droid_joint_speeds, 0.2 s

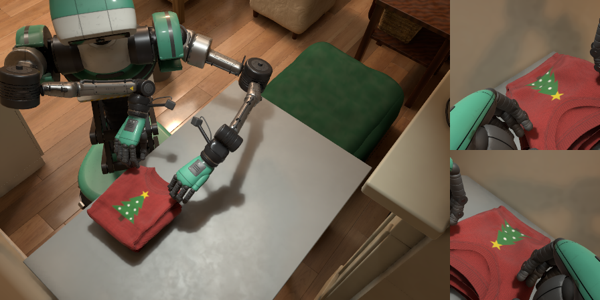R joints 137 2 -105 117 76 -103 150, 441 51 887, 31 2 -95, 77 -60 24, 23, tips 15 28 124, 21 65 125, 4 66 126, -13 67 122, -28 68 109. L joints 83 62 -57 101 109 -59 -24, 564 155 890, -1 -29 -96, -53 81 -24, 23, tips 15 -28 125, 21 -66 125, 4 -66 125, -13 -66 122, -28 -68 109. Torso joints 127. Base. Camera 1144 99 1952, -54 17 -83, 23 97 5

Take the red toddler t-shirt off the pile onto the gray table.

[-0.02, -0.02, -0.02, -0.02, 0.00, -0.01, 0.01, 0.76, 0.000, 0.000, 0.000, 0.000, 0.000, 0.000, 0.000, 0.000, 0.000, 0.000, 0.000, 0.000, 0.000, 0.000, 0.000, -0.03, 0.02, 0.00, 0.01, 0.00, 0.02, -0.02, 0.76, 0.000, 0.000, 0.000, 0.000, 0.000, 0.000, 0.000, 0.000, 0.000, 0.000, 0.000, 0.000, 0.000, 0.000, 0.000, 0.000, 0.000, 0.000, 0.00]
